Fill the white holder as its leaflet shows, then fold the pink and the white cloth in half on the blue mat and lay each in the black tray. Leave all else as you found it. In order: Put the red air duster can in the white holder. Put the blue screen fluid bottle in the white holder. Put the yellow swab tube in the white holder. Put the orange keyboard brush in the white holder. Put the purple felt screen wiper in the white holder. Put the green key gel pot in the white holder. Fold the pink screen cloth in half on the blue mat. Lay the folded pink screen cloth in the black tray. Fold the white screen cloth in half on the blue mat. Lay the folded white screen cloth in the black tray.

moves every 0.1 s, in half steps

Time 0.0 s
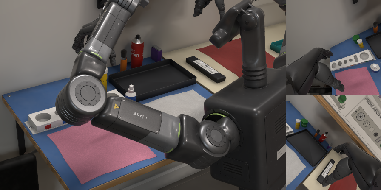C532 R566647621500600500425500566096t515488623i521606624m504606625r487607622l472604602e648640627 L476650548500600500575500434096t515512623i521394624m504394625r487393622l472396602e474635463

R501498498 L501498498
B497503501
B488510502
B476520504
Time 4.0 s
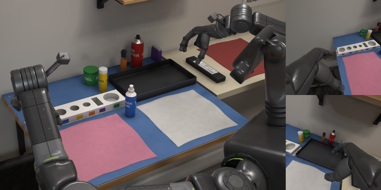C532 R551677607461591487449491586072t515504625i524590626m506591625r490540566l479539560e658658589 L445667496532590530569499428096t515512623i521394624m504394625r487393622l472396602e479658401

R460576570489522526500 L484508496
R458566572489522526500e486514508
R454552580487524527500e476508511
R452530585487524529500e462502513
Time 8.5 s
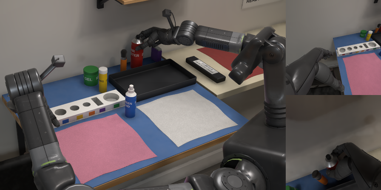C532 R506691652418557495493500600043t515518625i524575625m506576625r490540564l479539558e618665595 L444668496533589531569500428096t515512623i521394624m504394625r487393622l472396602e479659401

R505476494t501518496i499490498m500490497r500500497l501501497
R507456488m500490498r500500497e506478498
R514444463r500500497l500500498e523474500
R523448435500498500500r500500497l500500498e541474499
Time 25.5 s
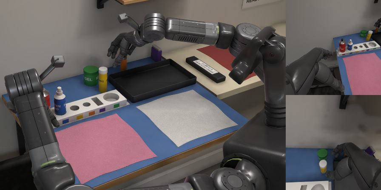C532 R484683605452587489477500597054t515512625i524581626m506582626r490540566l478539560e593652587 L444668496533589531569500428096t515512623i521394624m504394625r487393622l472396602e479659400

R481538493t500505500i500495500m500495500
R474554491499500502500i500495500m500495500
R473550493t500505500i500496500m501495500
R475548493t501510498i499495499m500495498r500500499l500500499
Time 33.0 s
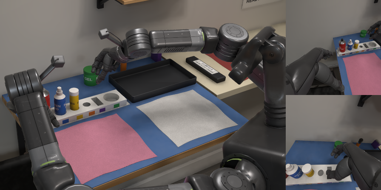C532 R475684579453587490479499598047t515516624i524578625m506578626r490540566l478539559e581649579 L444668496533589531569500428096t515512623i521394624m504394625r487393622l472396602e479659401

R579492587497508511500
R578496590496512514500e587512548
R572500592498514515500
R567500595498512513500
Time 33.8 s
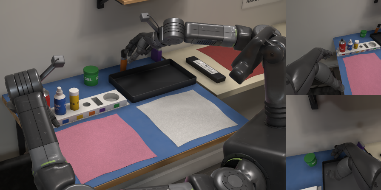C532 R499684617439579494490500600047t515516624i524578625m506578626r490540566l478539559e610655593 L444668496533589531569500428096t515512623i521394624m504394625r487393622l472396602e479659401

R534508605500504506500
R529510602499504504500
R520512584499504504500
R509512560e494510500
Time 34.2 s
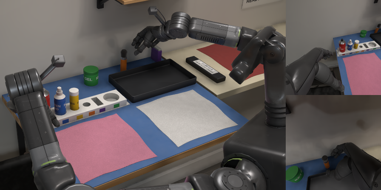C532 R505687637437577496493500600047t515516624i524578625m506578626r490540566l478539559e614659594 L444668496533589531569500428096t515512623i521394624m504394625r487393622l472396602e479659401

R503508530e491502498
R501502510
hold
hold
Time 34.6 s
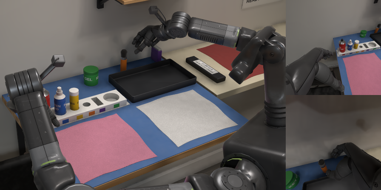C532 R505688641436577496494500600047t515516624i524578625m506578626r490540566l478539559e613659594 L444668496533589531569500428096t515512623i521394624m504394625r487393622l472396602e479659401

hold
hold
hold
R499498498
hold
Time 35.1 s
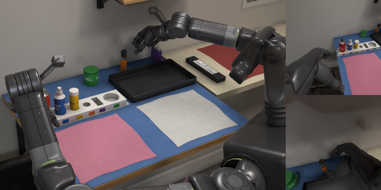C532 R504688641436577496494500600047t515516624i524578625m506578626r490540566l478539559e613659594 L444668496533589531569500428096t515512623i521394624m504394625r487393622l472396602e479659401

hold
hold
R489514497t500505500i500496500m500495500
R476532496i500495500m500494500
R463546496t500505500
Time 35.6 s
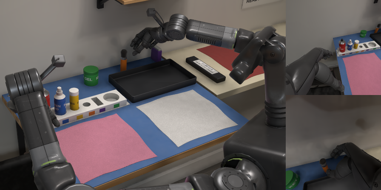C532 R502691641436577496494500600040t515519625i524575625m506574626r490540566l478539559e610661594 L444668496533589531569500428096t515512623i521394624m504394625r487393622l472396602e479659401

R462546497t501505499m500497499
R465540495t501515497i499493499m500493498r500501498l501500498
R474534495t500503499i500499500m500498499r500501500l501500500
R484520496t500496501m500502501r500500501l500500501
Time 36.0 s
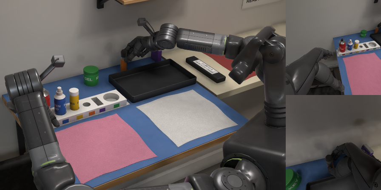C532 R495700640436577496494500600024t516529623i523569625m506568624r490541565l479539558e603665593 L444668496533589531569500428096t515512623i521394624m504394625r487393622l472396602e479659401

Rm500504501
Rt500496501
hold
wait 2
R502500499t500503500i500498500m500497500
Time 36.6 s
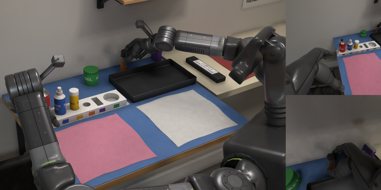C532 R494701640436577496494500600034t515522624i524572625m506572625r490540566l478539560e602666592 L444668496533589531569500428096t515512623i521394624m504394625r487393622l472396602e479659400

Rt500506500i500496500m500495500
R500500500i500496500m500495500
Rt500505500i500496500m500495500
Rt500504500i500496500m500495500
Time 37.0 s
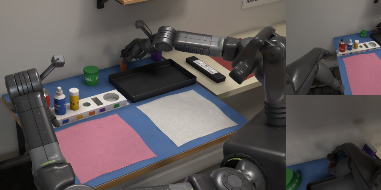C532 R494702640436577496494500600022t515529624i524567625m506565625r490540566l478539560e602666592 L444668496533589531569500428096t515512623i521394624m504394625r487393622l472396602e479659400

Rt500504500i500496500m500495500
Rt500499500i500496500m500499500
Ri500496500m500500499
Rt500505499i500499500m500497499
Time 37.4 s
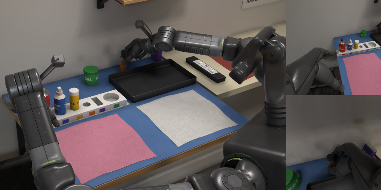C532 R494701640436577496494500600021t515527625i524563625m506564625r490540566l478539560e602666592 L444668496533589531569500428096t515512623i521394624m504394625r487393622l472396602e479659401

R503494497t501513497i499498499m500494498r500500498l501500498
R503474497t501519494i499495498m499492497r500500497
R504452491t501518494i499493497m499491496r500500497l501500497e499474498
R506436471t501517495i499492498r500500497
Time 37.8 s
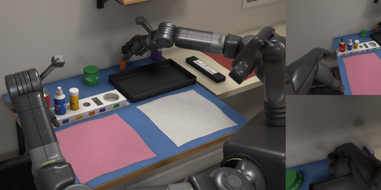C532 R494696639436577496494500600017t516531624i524564625m506563625r490540563l479539557e602664592 L444668496533589531569500428096t515512623i521394624m504394625r487393622l472396602e479659401

R509436443t501516495r500500497l500500498
R509448416r500500497l500500498
R505460394i499492497r500500497l500500498
R498474384e503478497
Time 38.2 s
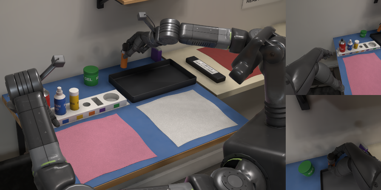C532 R495687622436577496494500600017t516531624i524564625m506563625r490540560l479540554e606658593 L444668496533589531569500428096t515512623i521394624m504394625r487393622l472396602e479659400

R488482381r500501497l500501498e483480492
R473490385e463482486
R459494393e444488481
R450500400r499501499l500501498e435490475
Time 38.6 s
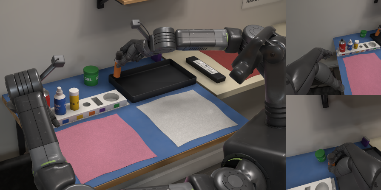C532 R488685600436577496494500600017t516531624i524564625m506563625r490541557l479541553e601654590 L444668496533589531569500428096t515512623i521394624m504394625r487393622l472396602e479659401

R449506402e429496470
R441508405e421498463
R433510405r500501499e414500454
R428514410e410506447
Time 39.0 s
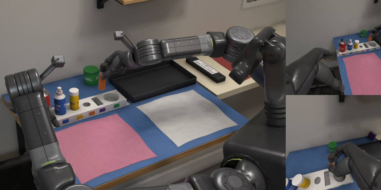C532 R476687581436577496494500600017t516531624i524564625m506563625r490542556l478541551e586653584 L444668496533589531569500428096t515512623i521394624m504394625r487393622l472396602e479659401

R431516418e415508443
R447518438e434512452
R466518460e457512467
R484510482
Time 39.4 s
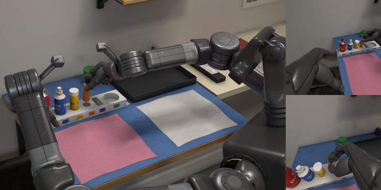C532 R466691570436577496494500600017t516531624i524564625m506563625r490542556l478541551e573655574 L444668496533589531569500428096t515512623i521394624m504394625r487393622l472396602e479659401

R496504495
R502498499
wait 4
R505496503
hold
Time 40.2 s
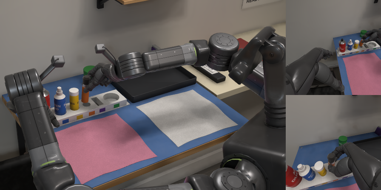C532 R465692570436577496494500600017t516531624i524564625m506563625r490542556l478541551e572655574 L444668496533589531569500428096t515512623i521394624m504394625r487393622l472396602e479659401

hold
hold
R502500499501500498500
R501504498500500494500t500516495m500491496r500501499
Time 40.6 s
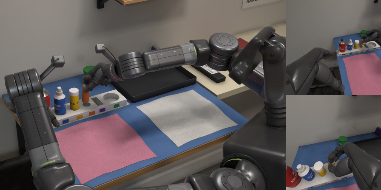C532 R465692570437578496494500600017t516531624i524564625m506563625r490542556l478541551e572655574 L444668496533589531569500428096t515512623i521394624m504394625r487393622l472396602e479659401

R503506497502500491500
R504506499500502492500
R504516499500500494500
R502524499
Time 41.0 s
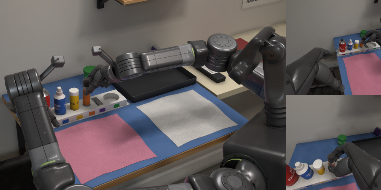C532 R466695570441581497494500600017t515531624i524563625m506563625r490543556l478541551e571656572 L444668496533589531569500428096t515512623i521394624m504394625r487393622l472396602e479659401

R502534499
R502532499
R504522499
hold
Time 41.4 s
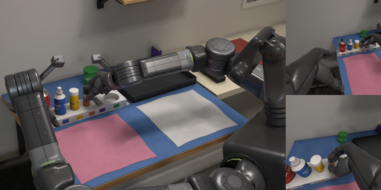C532 R465700570441581497494500600017t515531624i524563625m506563625r490543556l478541551e570659573 L444668496533589531569500428096t515512623i521394624m504394625r487393622l472396602e479659401

hold
R504494501t500512497i499494499m500493498
Rt500504499i500498499m500498499
Rt500499500i500501500m500501500
